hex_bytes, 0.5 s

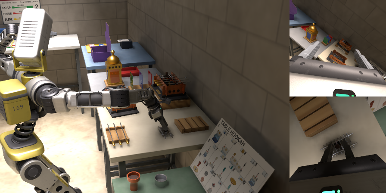R 106 827 1455, 47 88 -1, -2 0 -100, 34. L -538 405 1764, 81 23 54, 58 -29 -76, 110. Base. Camera 1705, 0 41 91, 100 1 0

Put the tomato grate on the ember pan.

7CF7FF86D800800800B1F800800800800800800000800800800
